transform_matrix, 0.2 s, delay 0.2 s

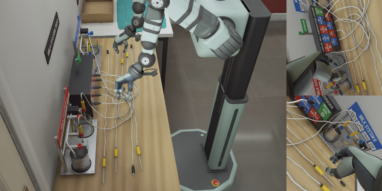R 458 -282 84, -1 -2 -100, 100 -4 -1, 21, tips 12 22 104, 20 56 105, 5 56 105, -8 34 55. L 454 187 166, 19 59 -78, -80 55 22, 12, tips 13 -22 104, 12 -57 105, 5 -36 62, -8 -34 55. Base. Camera 437 1113 1039, -6 -73 -68, -100 7 1
right matrix: 0.041 0.999 -0.006 0.458 0.999 -0.041 -0.019 -0.282 -0.019 -0.005 -1.000 0.084; gripper: 0.021; thumb: 0.012 0.022 0.104; index: 0.020 0.056 0.105; middle: 0.005 0.056 0.105; ring: -0.008 0.034 0.055
left matrix: -0.565 -0.804 0.187 0.454 -0.587 0.551 0.593 0.187 -0.580 0.225 -0.783 0.166; gripper: 0.012; thumb: 0.013 -0.022 0.104; index: 0.012 -0.057 0.105; middle: 0.005 -0.036 0.062; ring: -0.008 -0.034 0.055
base: 0.000 0.000 0.000

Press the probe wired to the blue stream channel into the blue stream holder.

right matrix: 0.041 0.999 -0.008 0.458 0.999 -0.041 -0.020 -0.281 -0.020 -0.007 -1.000 0.084; thumb: 0.013 0.022 0.104
left matrix: -0.361 -0.927 0.102 0.443 -0.777 0.359 0.517 0.279 -0.516 0.107 -0.850 0.144; gripper: 0.011; thumb: 0.012 -0.022 0.105; index: 0.012 -0.056 0.105; middle: 0.005 -0.036 0.063
